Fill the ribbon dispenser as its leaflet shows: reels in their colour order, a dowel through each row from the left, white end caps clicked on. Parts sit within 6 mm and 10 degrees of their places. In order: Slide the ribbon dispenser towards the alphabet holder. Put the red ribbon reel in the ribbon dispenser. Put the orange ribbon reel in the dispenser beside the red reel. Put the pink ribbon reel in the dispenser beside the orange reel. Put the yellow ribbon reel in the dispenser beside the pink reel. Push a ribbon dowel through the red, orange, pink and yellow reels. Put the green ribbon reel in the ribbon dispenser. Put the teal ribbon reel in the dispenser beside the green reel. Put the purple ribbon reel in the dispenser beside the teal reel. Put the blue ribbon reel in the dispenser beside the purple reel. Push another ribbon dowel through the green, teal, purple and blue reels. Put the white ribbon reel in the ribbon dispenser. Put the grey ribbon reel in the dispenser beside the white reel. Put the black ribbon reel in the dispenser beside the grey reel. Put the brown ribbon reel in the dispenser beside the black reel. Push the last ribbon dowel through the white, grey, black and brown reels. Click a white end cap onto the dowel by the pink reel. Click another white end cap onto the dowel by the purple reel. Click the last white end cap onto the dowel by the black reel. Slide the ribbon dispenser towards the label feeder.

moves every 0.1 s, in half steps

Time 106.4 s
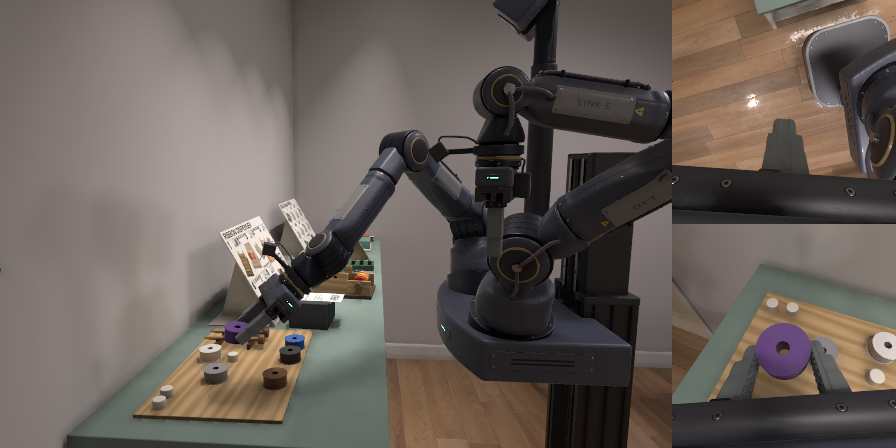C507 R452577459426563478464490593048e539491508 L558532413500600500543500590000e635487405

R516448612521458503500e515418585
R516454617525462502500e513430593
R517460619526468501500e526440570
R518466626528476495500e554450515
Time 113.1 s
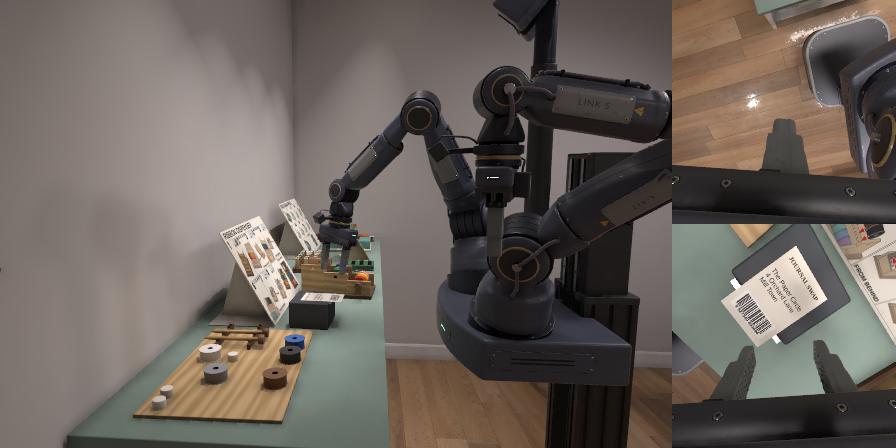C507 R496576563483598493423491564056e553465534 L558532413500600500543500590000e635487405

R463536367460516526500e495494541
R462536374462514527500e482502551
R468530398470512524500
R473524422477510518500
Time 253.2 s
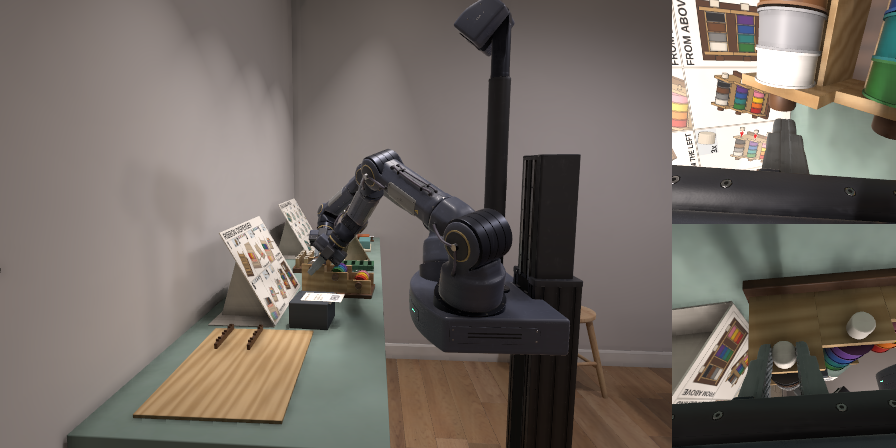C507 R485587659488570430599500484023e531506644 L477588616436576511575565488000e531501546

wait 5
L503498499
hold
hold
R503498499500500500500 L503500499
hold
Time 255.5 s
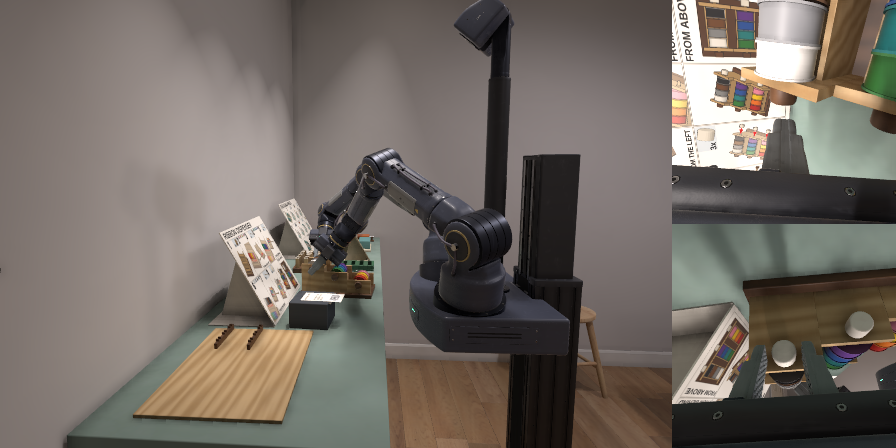C507 R486586661489571430599500484034e532507645 L478587615437577509576564488000e531499545

R519434526 L536472483499472487500
R528408510504496500500 L553466495502458481500
R549398482509482500500 L565464501502450477500
R569400458516468498500 L568468504502446475500
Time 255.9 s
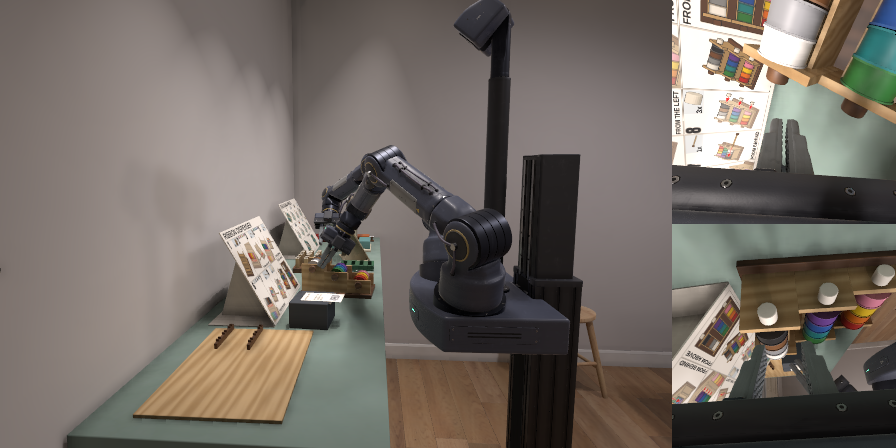C507 R492568663492573432599500489034e537495642 L488581614448585493584553512011e534499547

R578410447520460500500 L560476507506444476500
R582416444520456500500 L555484509510444478500
R586420444520454500500 L546492510512444479500
R586422444521452503500 L539500511513446480500
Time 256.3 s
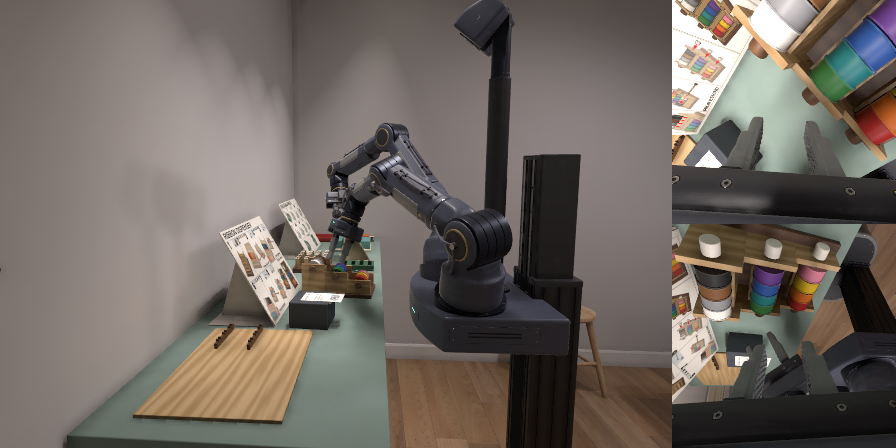C507 R509550651511583445598500519034e549472627 L500577616469593481579536550040e536506552

R589420443521452507500 L536508512515444480500
R585422446519454506500 L532512512518444484500
R574432452516458507500 L527518512520444485500
R560444459513466506500 L523520512522444486500
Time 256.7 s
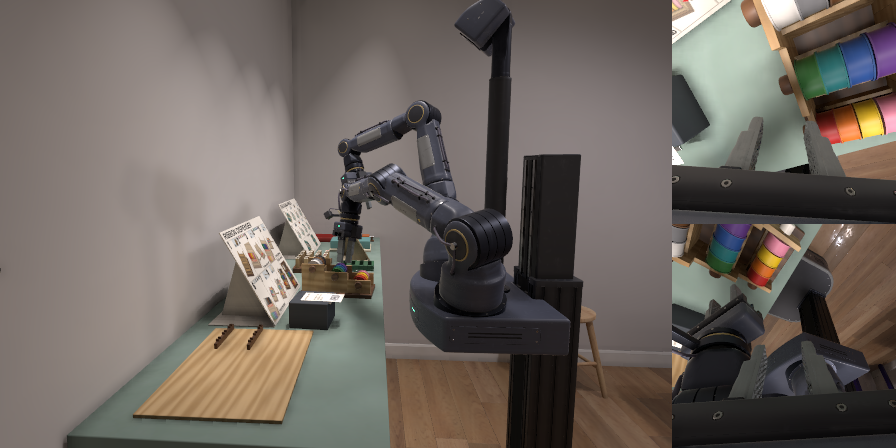C507 R526534640521590463587500550034e574459616 L507580619489598484554519582040e535511553

R543460471509476504500 L518524513523446488500
R528474482505484502500 L514522513523452493500
R513488490 L509516510517464497500e479490482
L507510505512476499500
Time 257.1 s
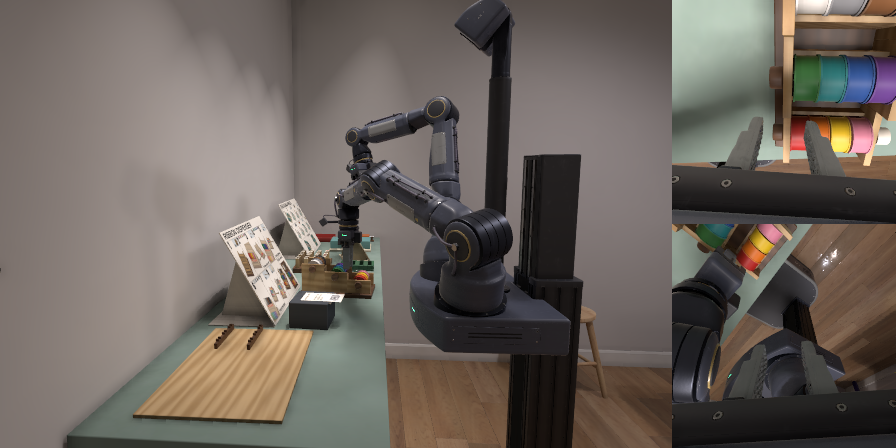C507 R533528636523593470579499561034e584457613 L510585622499600497522503597040e530509549

R502498496 L504504502505490498500
hold
L503498497500500500500
hold
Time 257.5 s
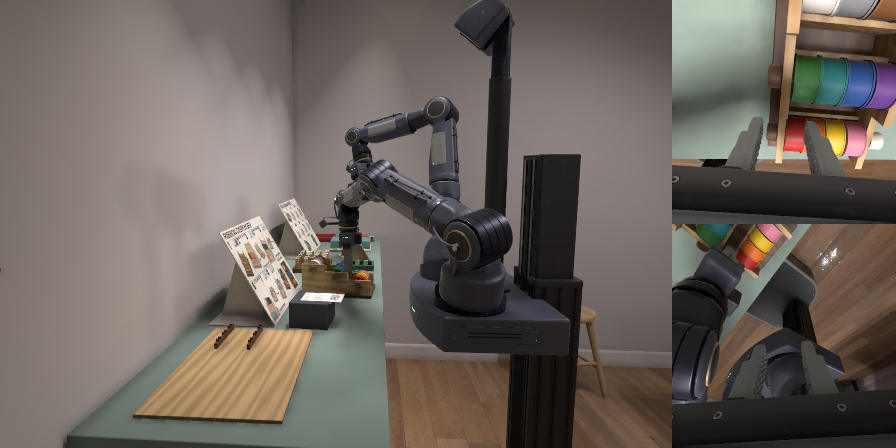C507 R533528636524592470579499561034e584457613 L510585622500600500518500598040e529508548

L501498498
hold
hold
L501510498
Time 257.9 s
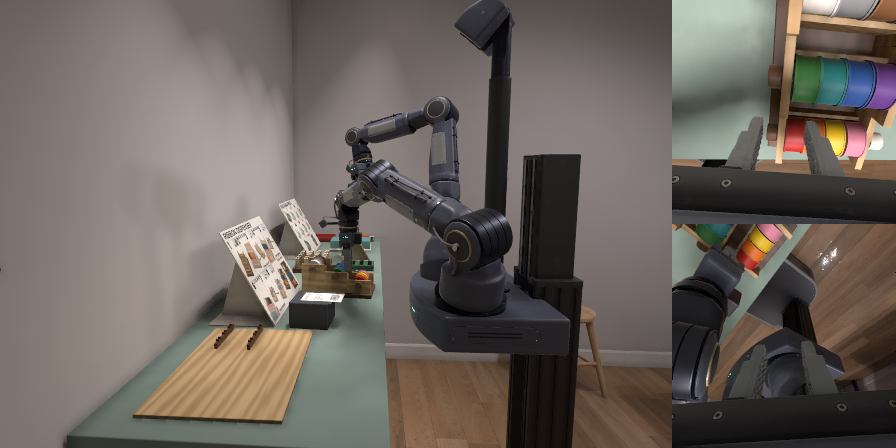C507 R533528636524592470579499561034e584457613 L510585622500600500518500598040e529508548

L499524497502500501500
L497534497
L499536497
L501534498
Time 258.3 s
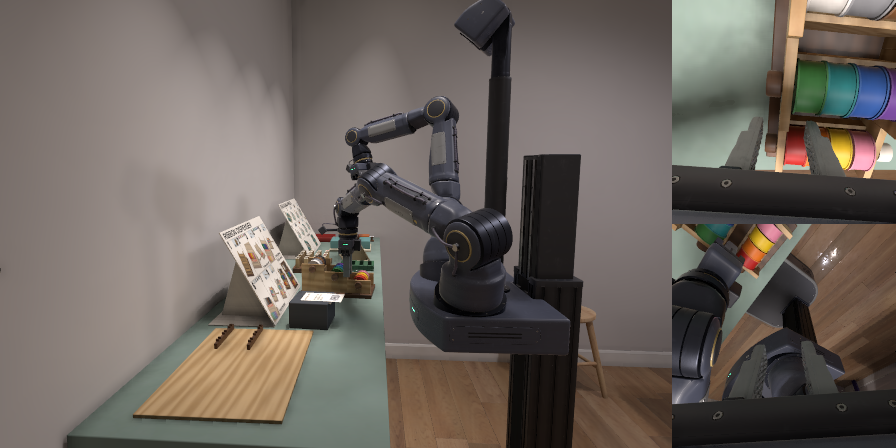C507 R533528636524592470579499561034e584457613 L509591622500600500518500598040e528511549

L501530498
L501524498
L502520496
L502510496
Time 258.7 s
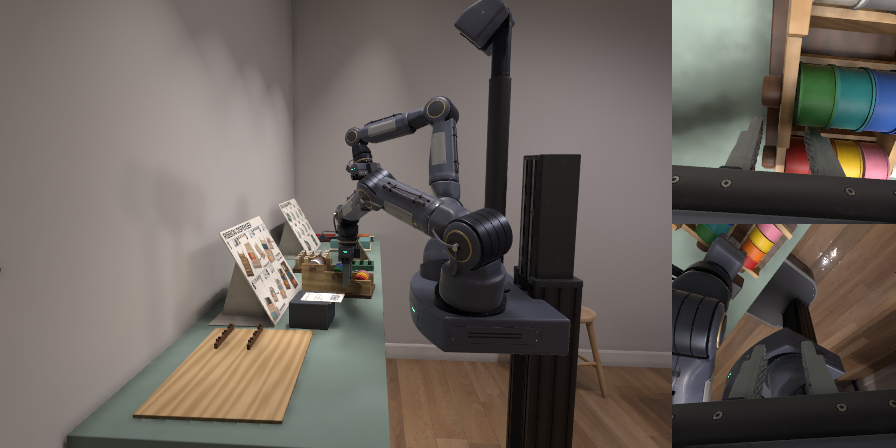C507 R533528636524592470579499561034e584457613 L509598622500600500518500598040e528514550

hold
hold
L501498498500500500460
hold
hold
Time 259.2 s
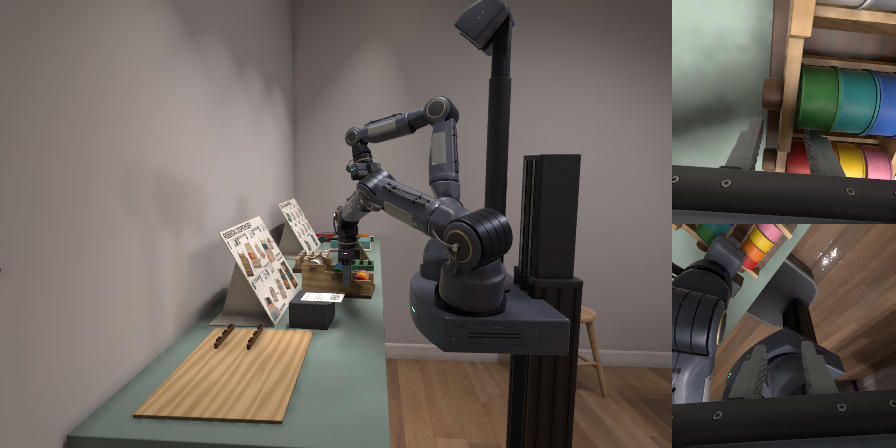C507 R533528636524592470579499561034e584457613 L509599622500600500518500598040e528515550

hold
hold
hold
hold
hold
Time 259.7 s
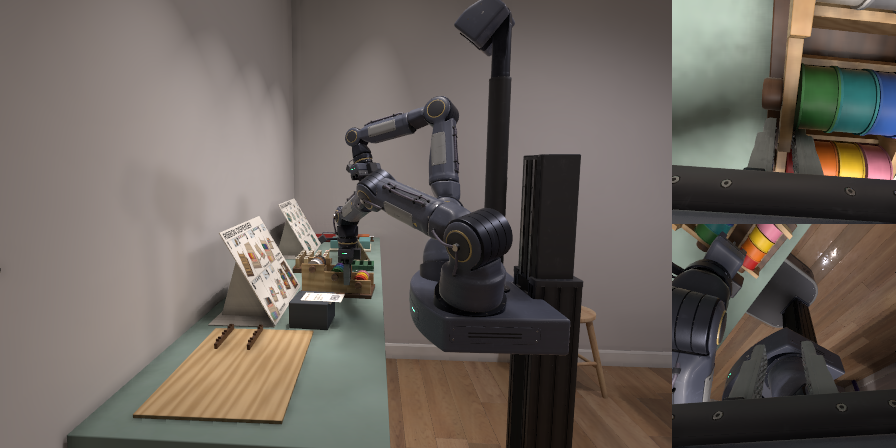C507 R533528636524592470579499561034e584457613 L509599622500600500518500598014e528515550

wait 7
L502498496
hold
hold
L502498486
L501500472
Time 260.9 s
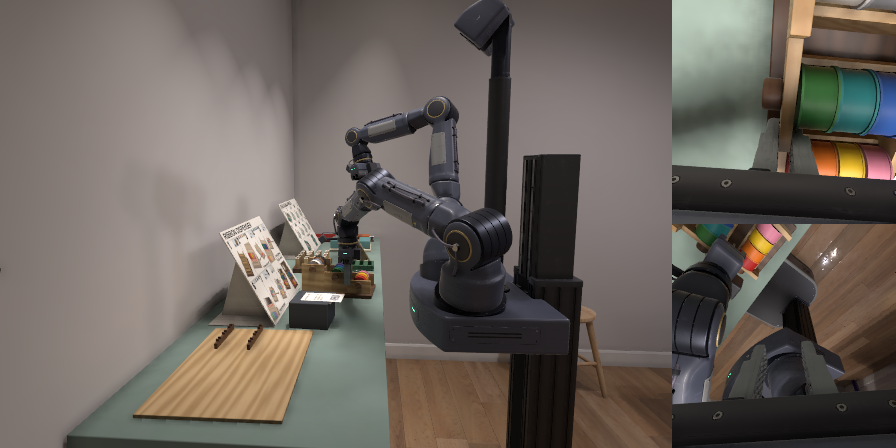C507 R533528636524592470579499561034e584457613 L509599621500600500518500598009e528514549

L499500458
L496500450
L496500446500500500500
L497500448
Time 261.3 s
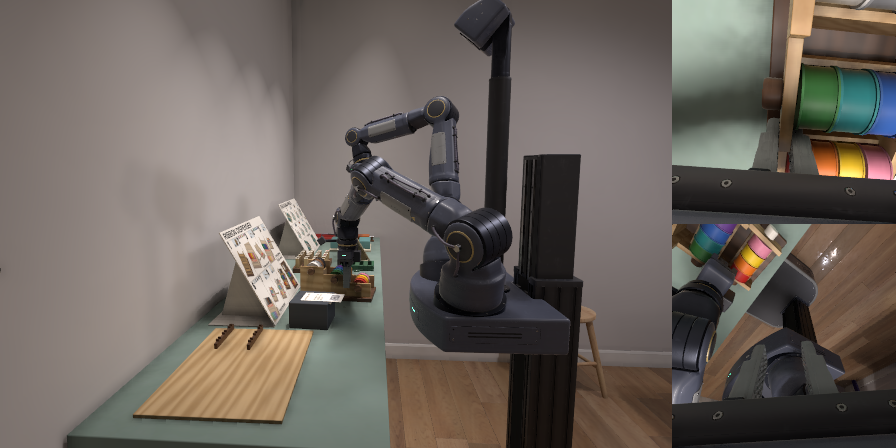C507 R533528636524592470579499561034e584457613 L509599612500600500519500598009e524506543

L497500448
L496500446
L496500446500498500500e481476463
L497500444
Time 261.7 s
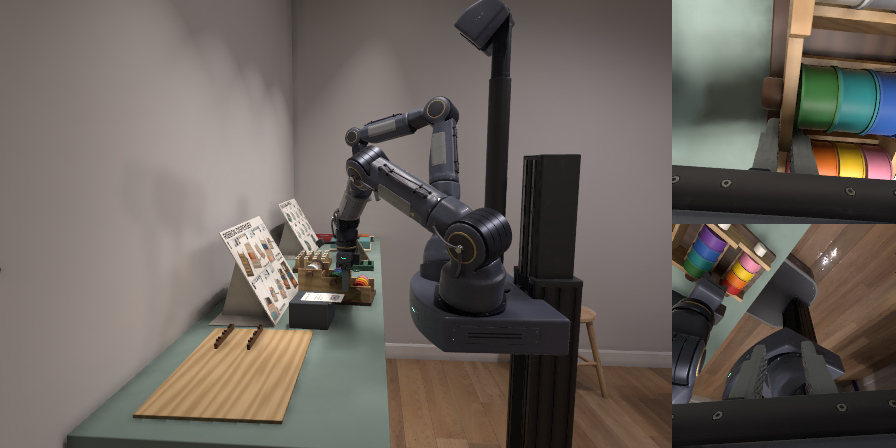C507 R533528636524592470579499561034e584457613 L508599602499600500519500598009e520500536

L498500446
L498500446
L497500448
L496500450
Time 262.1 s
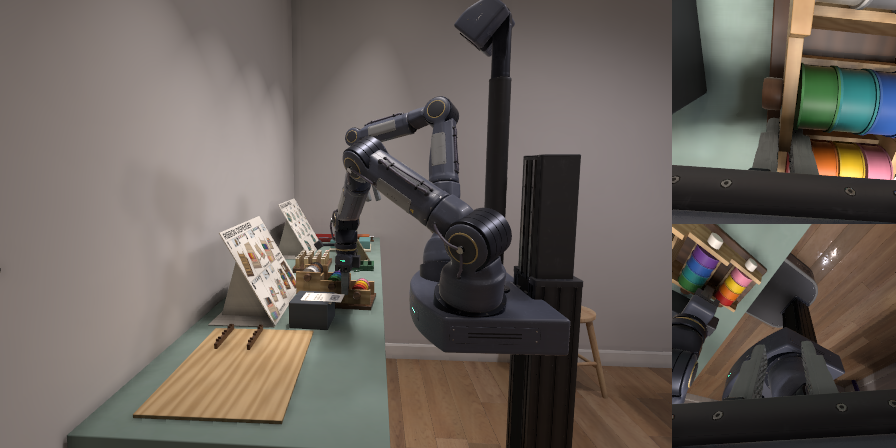C507 R533528636524592470579499561034e584458613 L507599593499600500520500598009e518494529

L497500457
L499500469501498498521
L500500480
hold
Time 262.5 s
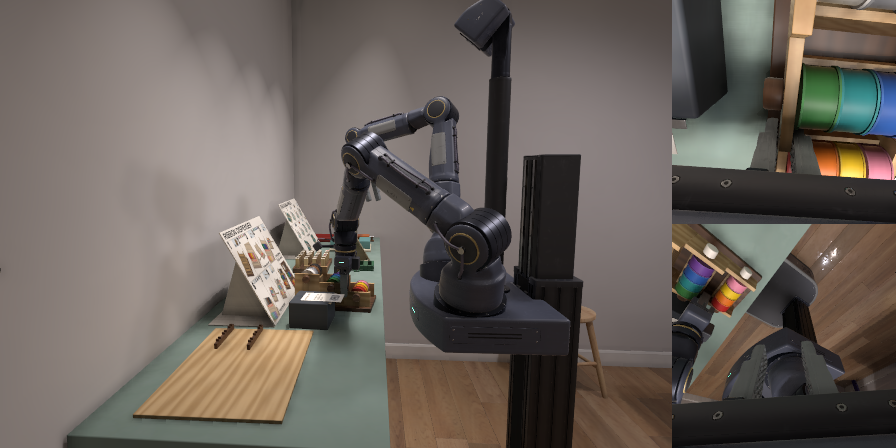C507 R533528636524592470579499561034e584458613 L506599586499600500520500598019e517492526

hold
L503498499500500500500
hold
hold
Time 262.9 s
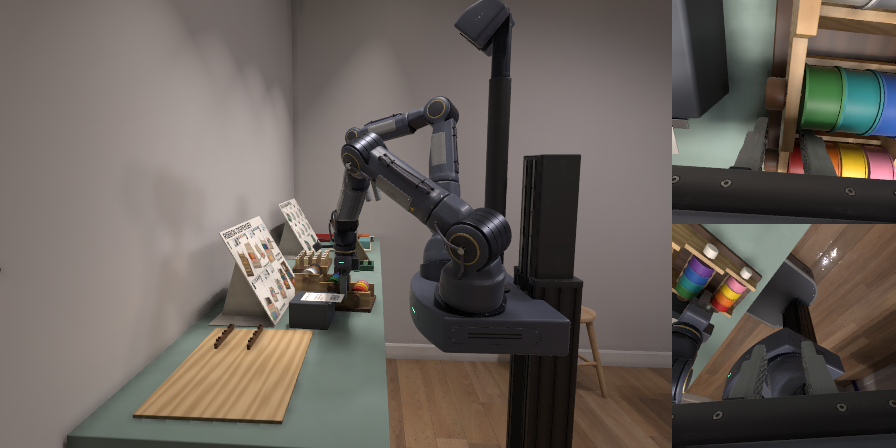C507 R533528636524592470579499561034e584458613 L506599586499600500519500598030e517492525

hold
L502482496
L502462496
L504436495
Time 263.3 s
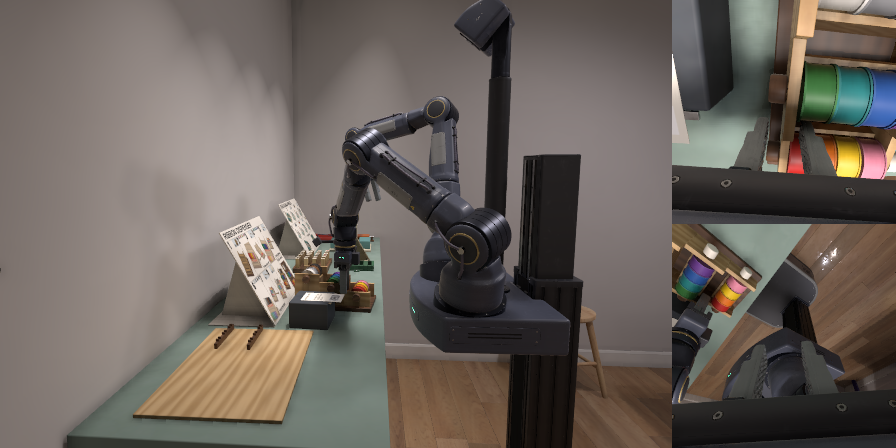C507 R533528636524592470579499561034e584458613 L506593586499600500519500598030e518489524

L510416493501498498530
L522404481e518450455
L535396465e525440443
L544400454
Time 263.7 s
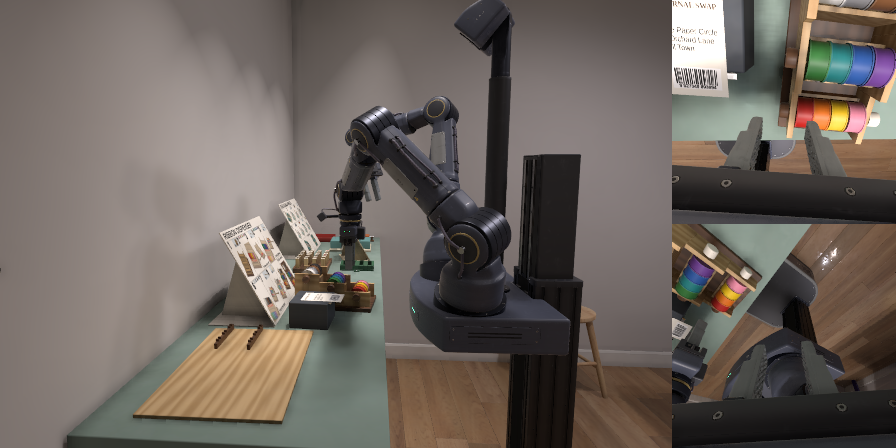C507 R533528636524592470579499561034e584457613 L511572581500600501518499598048e522478514

L548406451
L547416453
L543428458
L534448467
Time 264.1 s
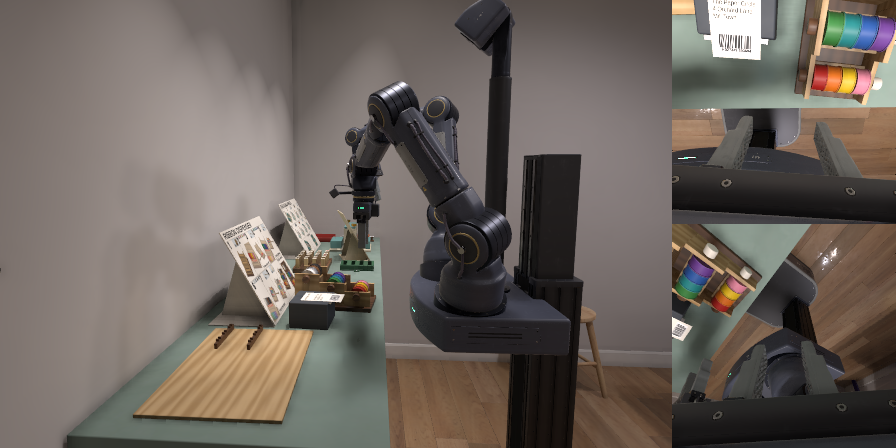C507 R533528636524592470579499561034e584457613 L520557573500600501519499598060e531466501

L522466479
L511482490
hold
hold
hold
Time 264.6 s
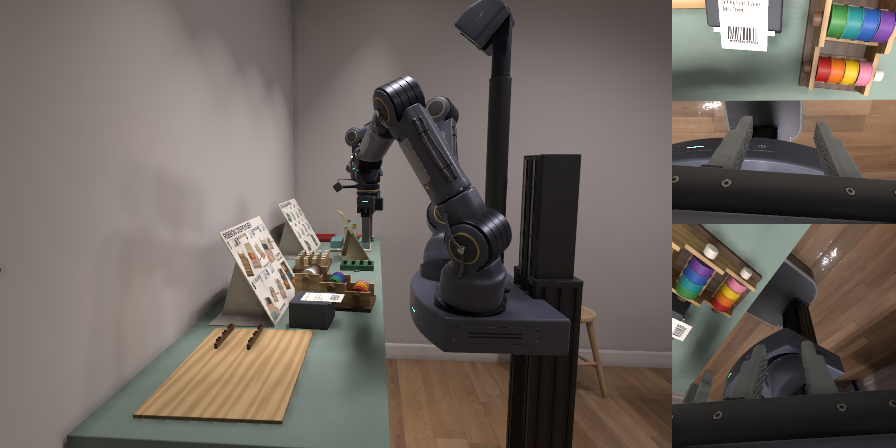C507 R533528636524592470579499561034e584457613 L522552570500600500519500598060e534464498

R503498497
hold
hold
hold
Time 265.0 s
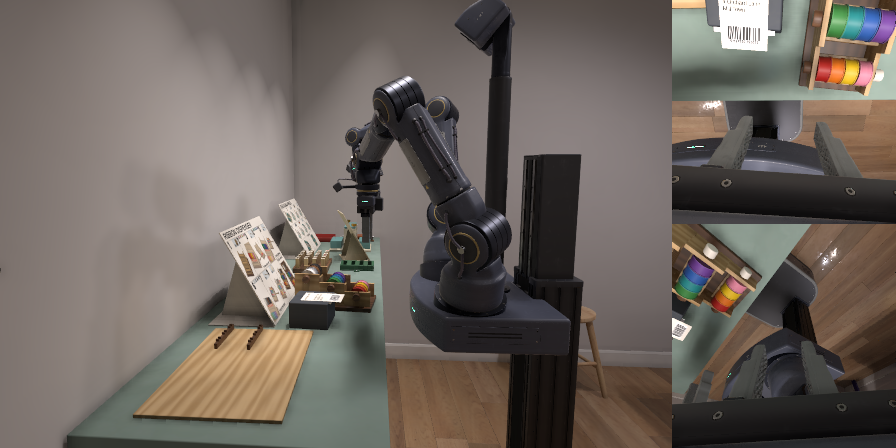C507 R533528636524592470579499561034e584457613 L522552570500600500518500598060e534464498

hold
hold
hold
hold
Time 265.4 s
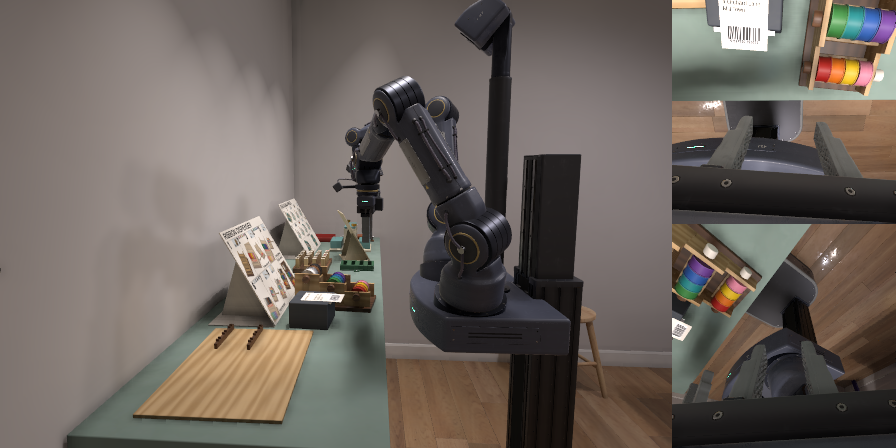C507 R533528636524592470579499561034e584457613 L522552570500600500518500598060e534464498

done
